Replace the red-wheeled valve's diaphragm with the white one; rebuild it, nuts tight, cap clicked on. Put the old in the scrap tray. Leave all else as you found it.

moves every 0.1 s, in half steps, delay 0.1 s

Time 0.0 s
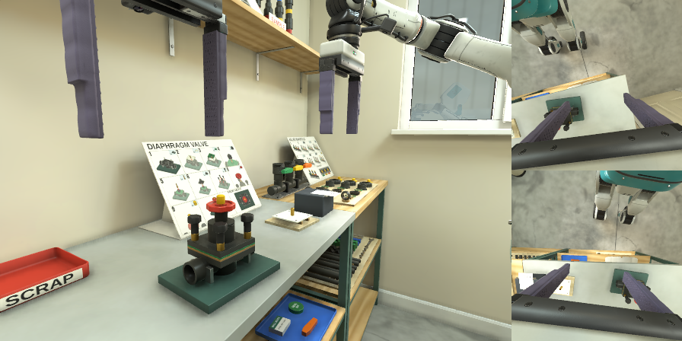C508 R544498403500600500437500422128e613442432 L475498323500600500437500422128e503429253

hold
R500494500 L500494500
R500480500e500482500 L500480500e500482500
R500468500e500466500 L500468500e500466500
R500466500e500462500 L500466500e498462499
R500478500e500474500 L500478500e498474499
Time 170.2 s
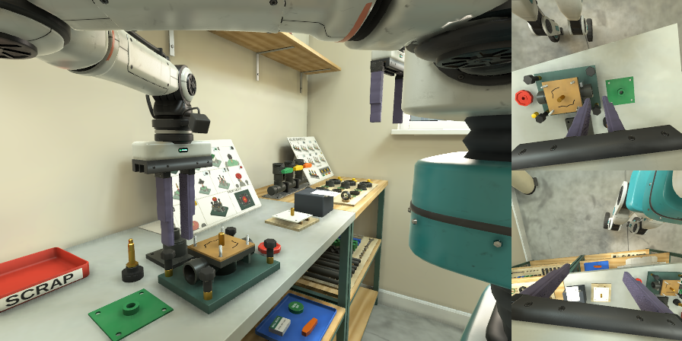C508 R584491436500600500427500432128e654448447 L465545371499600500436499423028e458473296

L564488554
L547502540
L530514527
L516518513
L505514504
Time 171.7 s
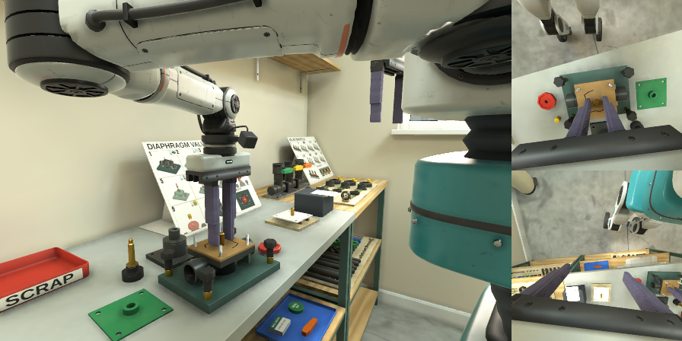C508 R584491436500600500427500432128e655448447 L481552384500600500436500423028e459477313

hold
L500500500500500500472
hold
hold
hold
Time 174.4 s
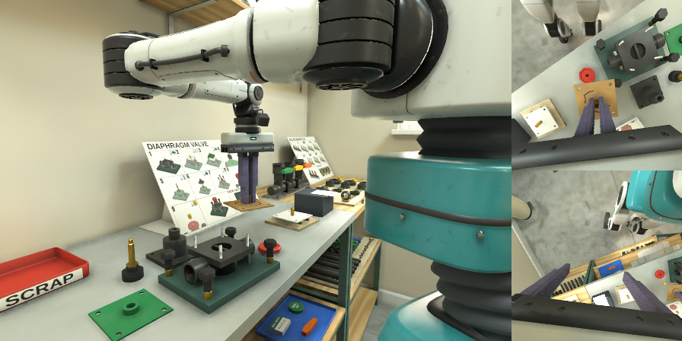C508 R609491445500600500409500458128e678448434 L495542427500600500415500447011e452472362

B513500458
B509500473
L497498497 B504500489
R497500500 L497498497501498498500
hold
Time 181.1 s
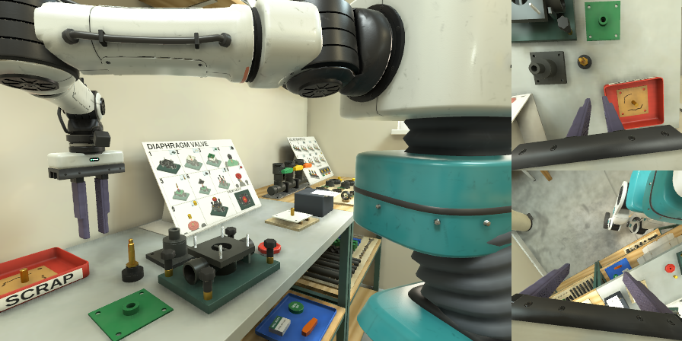C508 R618491446500600500405500468128e687448427 L414551395500600500444500417028e440474325

L592494561501502498500e493502541
L590496560e495500547
L590496560500502500500
L592496558498504499500
L592498561
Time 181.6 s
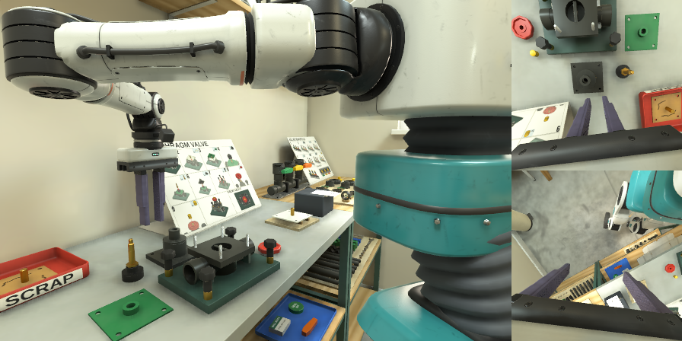C508 R618491446500600500405500468128e687448427 L439550411499600500443499418028e439475337

L592500561501502498500
L592500561501502498500e509504572
L589502562501502498500e514502575
L589504562501502498500
L590504560500504500500
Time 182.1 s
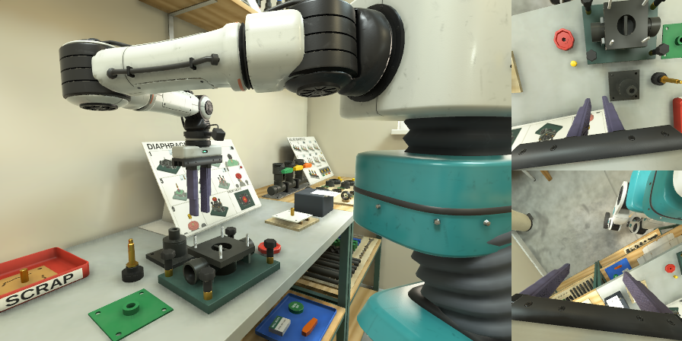C508 R618491446500600500405500468128e687448427 L464550428500600500441500419028e441477357

L590504560
L590504560
L592504561501502498500e544502579
L592504561
L590502560501502498500
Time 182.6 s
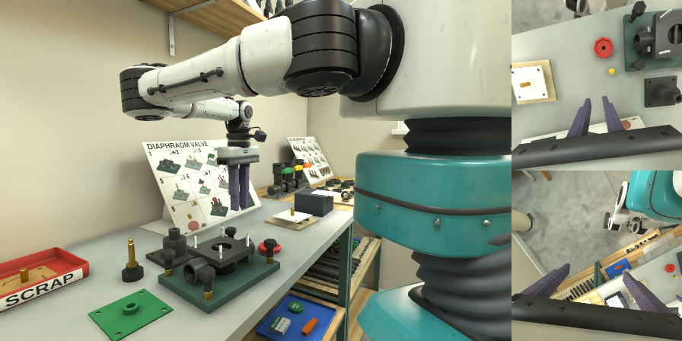C508 R618491446500600500405500468128e687448427 L489551445500600499439499421028e451480380

L590504560500504500500
L589504562
L590504560503502500500
L587504557503502500500e579500558
L581506555e581496552
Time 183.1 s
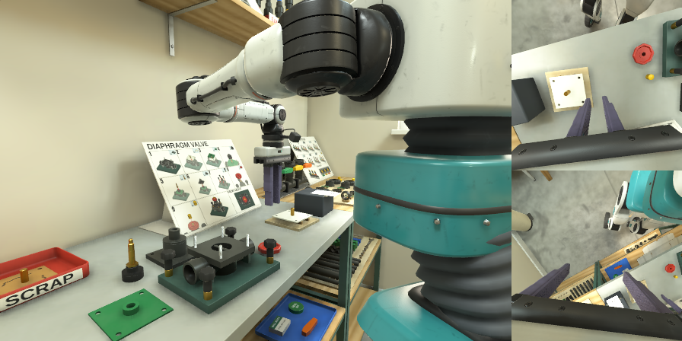C508 R618491446500600500405500468128e687448427 L513552462500600499437499422028e470482401

L563510543
L541518528501502498500
L520520514
L506516505
L499508502
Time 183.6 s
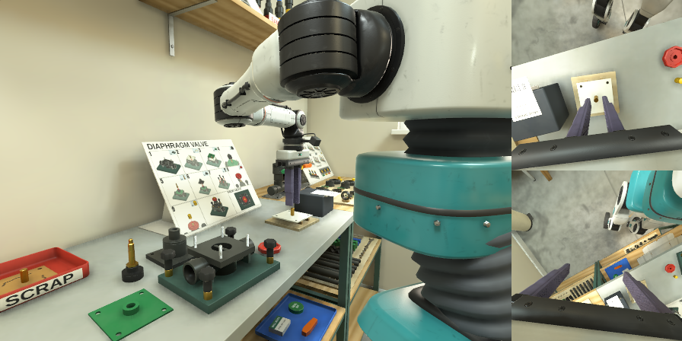C508 R618491446500600500405500468128e686448427 L528556472500600499436499423028e486483410

hold
L500500500
hold
hold
hold
L500514500
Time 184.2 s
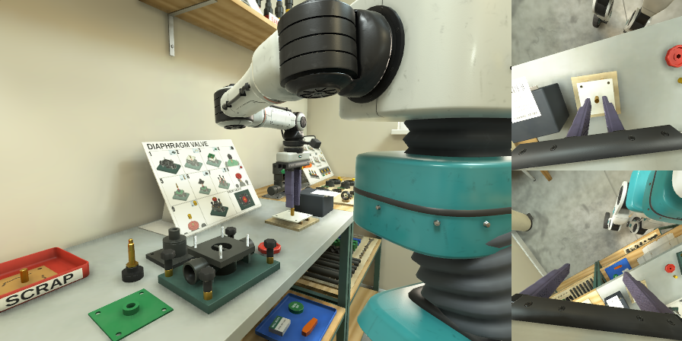C508 R618491446500600500405500468128e686448427 L528557472500600500436500423028e486483410

L499526502
L499530502
L499526502
L500518500
L500512500
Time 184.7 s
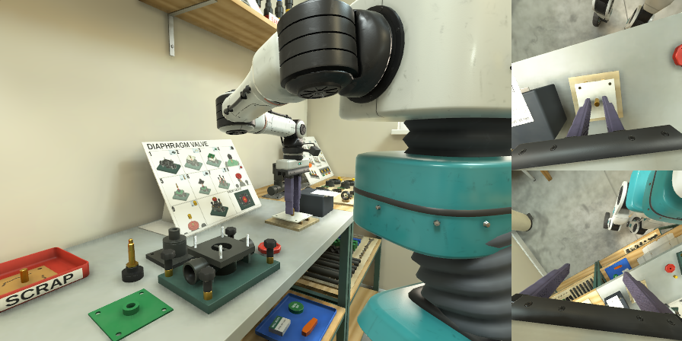C508 R618491446500600500405500468128e686448427 L528563472500600500436500423028e487486410

L500506500
hold
L500500500502500501472
hold
L500500500500500500500
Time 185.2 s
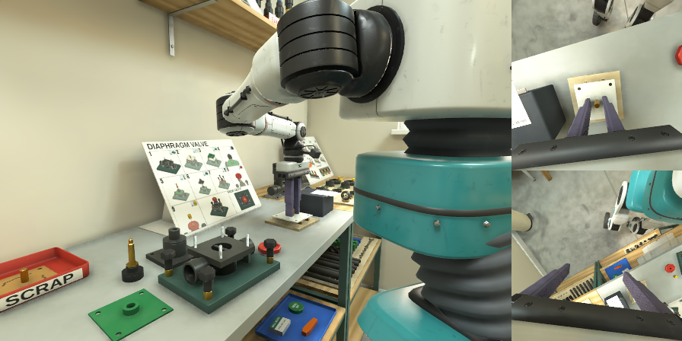C508 R618491446500600500405500468128e686448427 L528564472500600500436500423028e487487410

hold
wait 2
L500496500
L501482498
L501466496
L498460483
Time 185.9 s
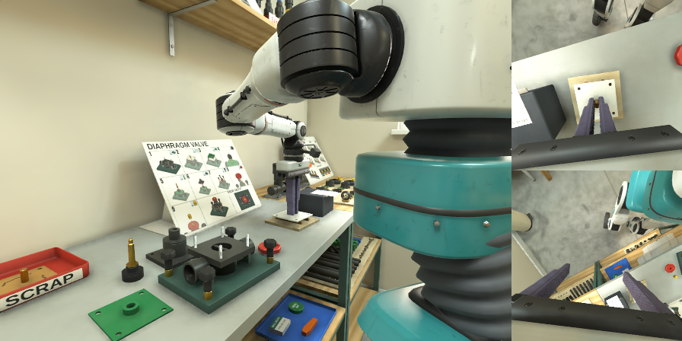C508 R618491446500600500405500468128e686448427 L528563472500600500436500423011e487487410

L495462468
L494474447e454486478
L495492437e452492474
L494510447
L498520465
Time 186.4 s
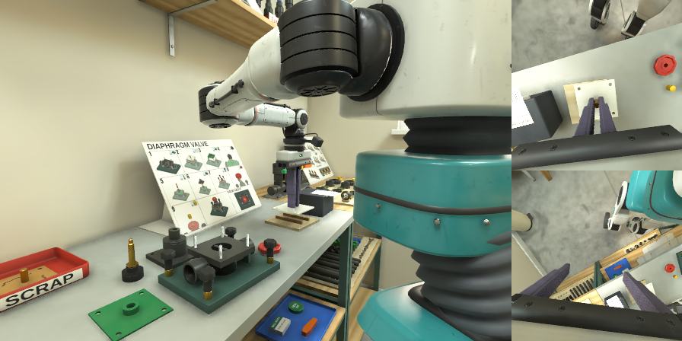C508 R618491446500600500405500468128e687448427 L527555461500600501436501423011e477483405

L498520483
L499514494
hold
L500502500
hold
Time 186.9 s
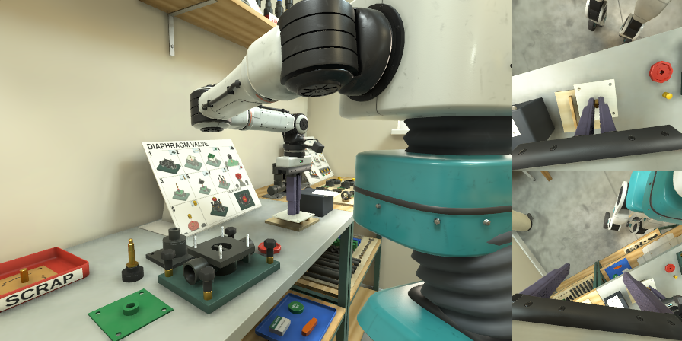C508 R618491446500600500405500468128e687448427 L527559457500600500436500423011e474485403

hold
B499500501
B491500511
B477499528
R498498496 B462498545
L499496494 B454498554
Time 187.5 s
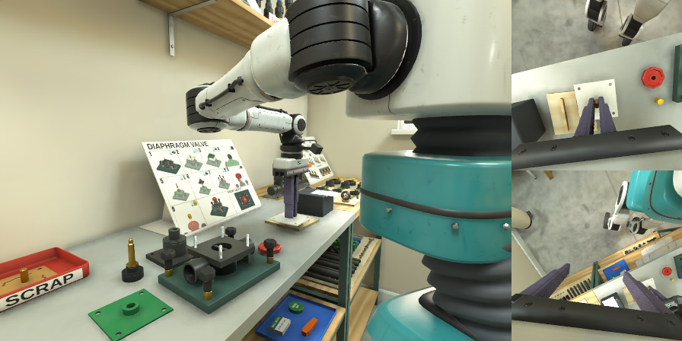C508 R615491442500600499407500463128e685448427 L523559448500600500440500420011e474485395

B455498554
B463499545
B477499529
hold
R502502504 L502502504
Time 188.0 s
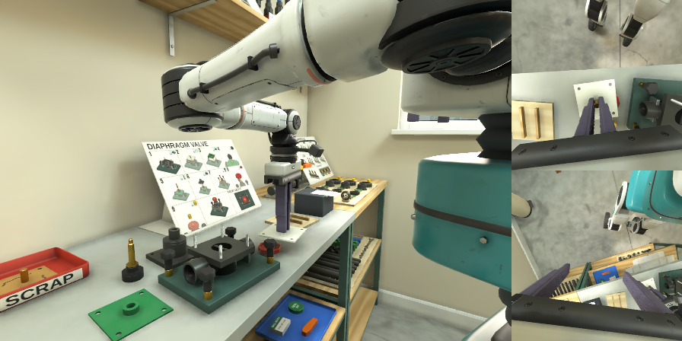C508 R607491428500600500414500448128e678448425 L515559419500600501454501411011e475485357

hold
hold
R500498497
hold
L499500502
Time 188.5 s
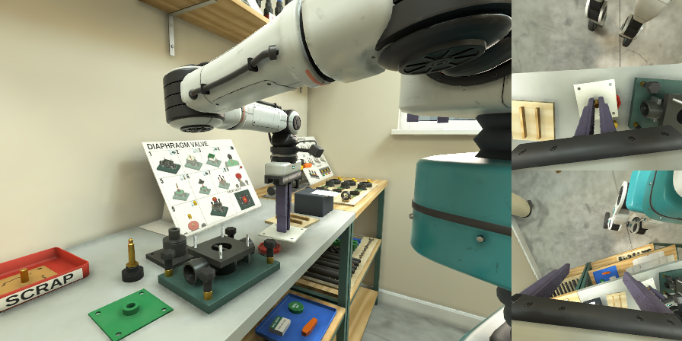C508 R607491429500600500414500449128e678448425 L515559421500600500454500411011e475485358

hold
hold
L500480500
L500460500
L497440497
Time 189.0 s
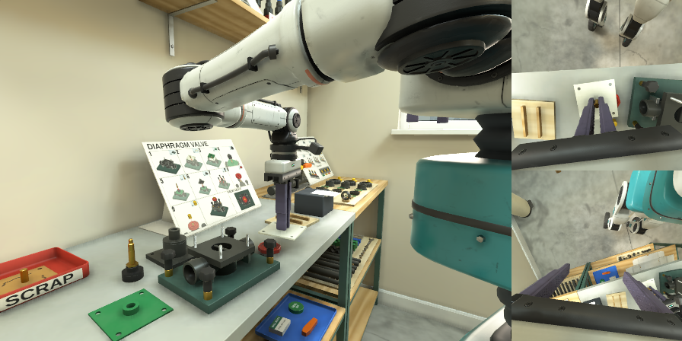C508 R607491429500600500414500449128e678448425 L515556421500600500454500411011e475485358

L492430491500502500500
L476440476500504500500
L461460459500506500500
L445476440498510499500e452484441
L436484430498512499500e450488429
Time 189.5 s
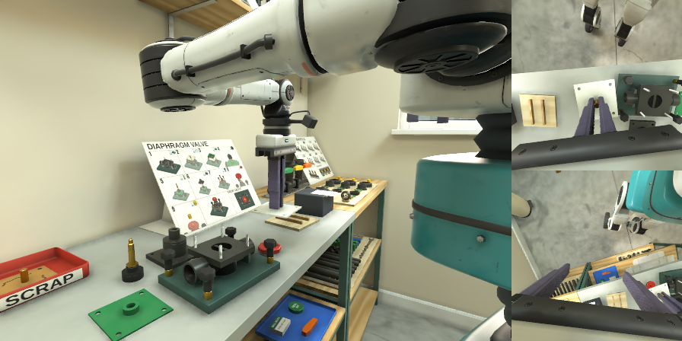C508 R607491429500600500414500449128e678448425 L509542414500600501450501413011e469478352

L431488426497512500500e452494420
L431488426499512502500e457492416
L431488426499512502500e462490413
L432490428497512500500
L441498437498510499500
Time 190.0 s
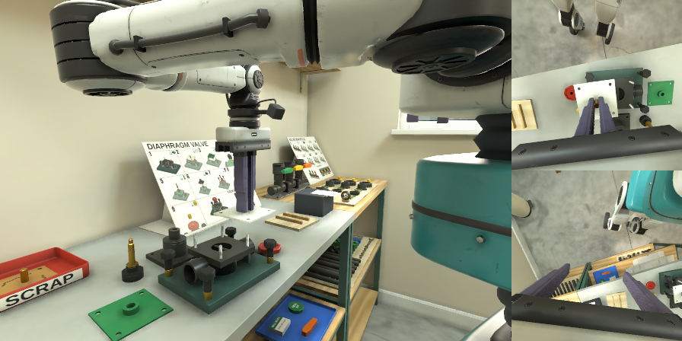C508 R607491429500600500414500449128e678448425 L490538394500600501441501420011e457475329

L452510448500508500500
L468522466
L483532483499502502500
L492530494
L498518499
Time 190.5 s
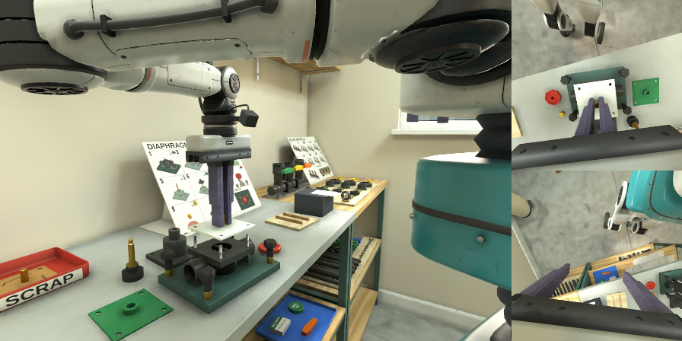C508 R607491429500600500414500449128e678448425 L481544384500600500436500423011e453477314

L500508500
hold
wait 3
L500500503
L499502504
L500506503
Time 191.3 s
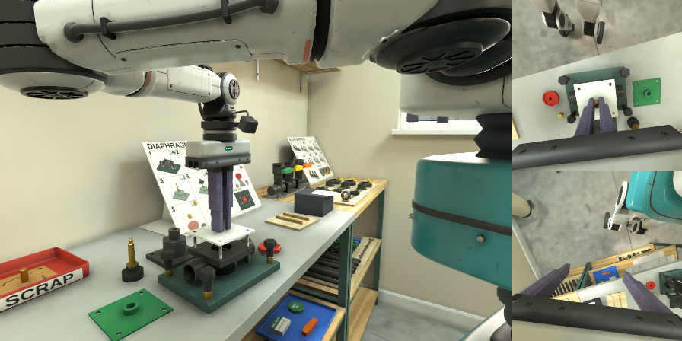C508 R607491429500600500414500449128e678448425 L481545384500600500436500423011e453478314

L500510500
L500510500
L500510500
L500510500
L498510499
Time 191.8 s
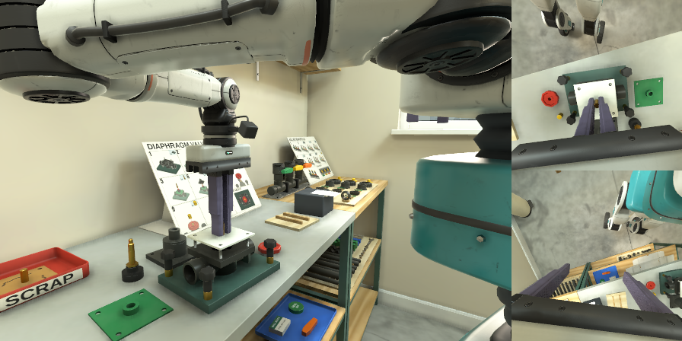C508 R607491429500600500414500449128e678448425 L481548384500600500436500423011e453479314

L498510499
L500510500
L500510500
L500510500
L500510500
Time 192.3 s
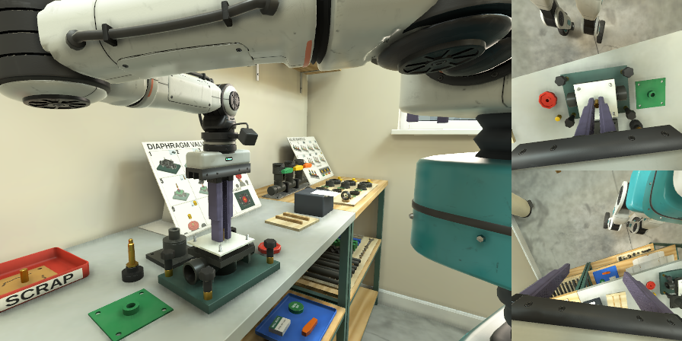C508 R607491429500600500414500449128e678448425 L481551384500600500436500423011e453480314

L500510500
L500510500
L500508500
hold
L500504500500500500517
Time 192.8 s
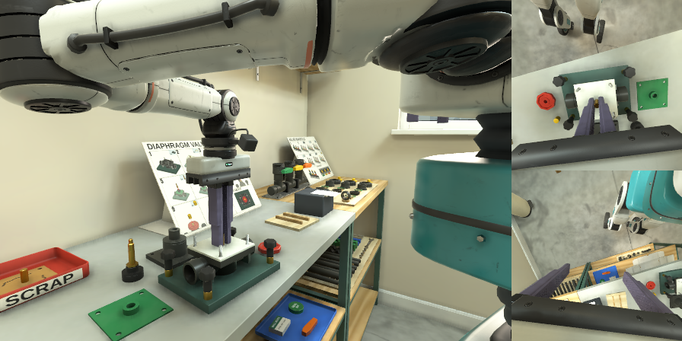C508 R607491429500600500414500449128e678448425 L481553384500600500436500423011e454481314

hold
hold
hold
hold
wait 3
L500480500
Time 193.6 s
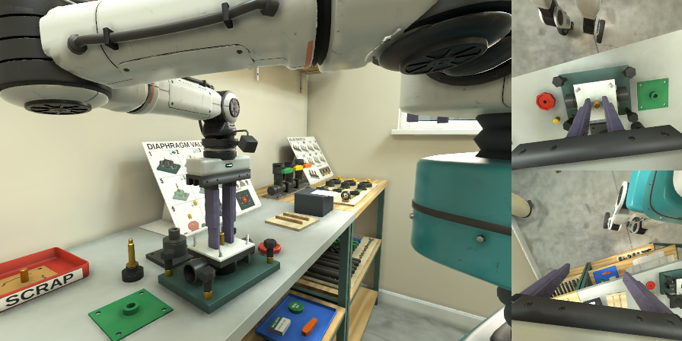C508 R607491429500600500414500449128e678448425 L481553384500600500436500423028e454481314

L500460500
L497444497e497474495
L492440491500500500510e496468489
L478458480
L462484467
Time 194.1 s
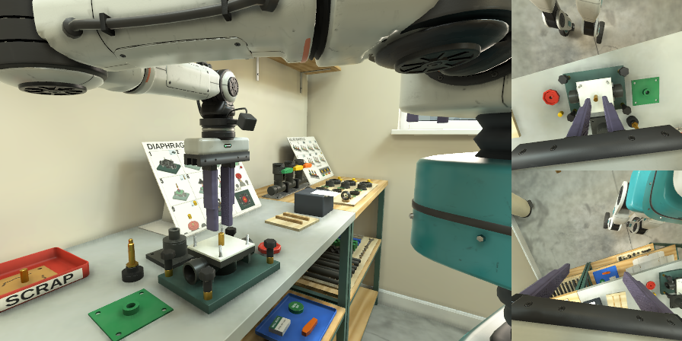C508 R607491429500600500414500449128e678448425 L480543384499600500436500423028e453476313

L445508453
L433524443
L427530438
L423528436500502500500
L426530435
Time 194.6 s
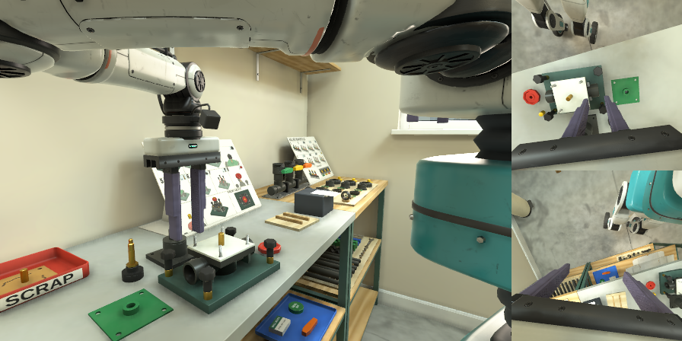C508 R607491429500600500414500449128e678448425 L465544371500600500436500423038e453476296

L430536441
L444554452
L459568465
L477564481
L492552494
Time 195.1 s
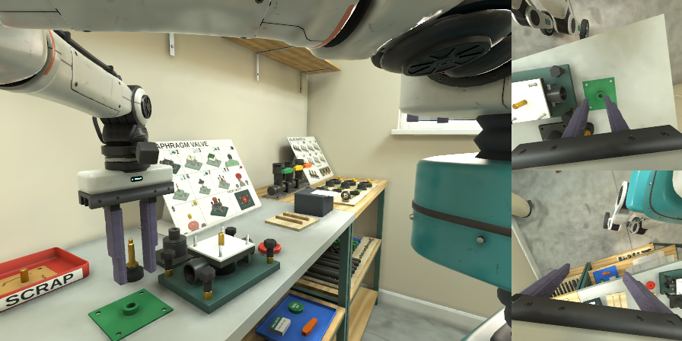C508 R607491429500600500414500449128e678448425 L448557356500600500436501424038e456477282

L500534500
L500518500
L500508500
hold
hold
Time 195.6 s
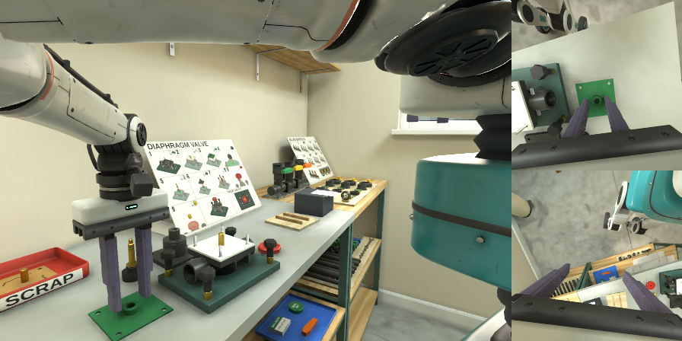C508 R607491429500600500414500449128e678448425 L447566355500600500436500423038e456479283

hold
L500508500
L500518500
L500518500
L500512500
L500506500
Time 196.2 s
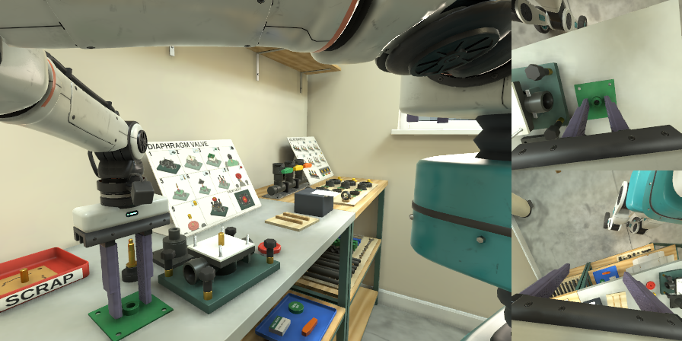C508 R607491429500600500414500449128e678448425 L447568355500600500436500423038e456479283

hold
hold
L500500500500500500475
hold
hold
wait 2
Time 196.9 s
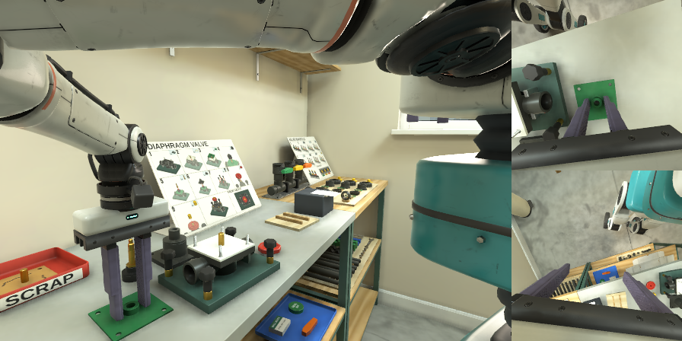C508 R607491429500600500414500449128e678448425 L447569355500600500436500423023e456480284

hold
L500490500
L500470500
L500442500
L500418500
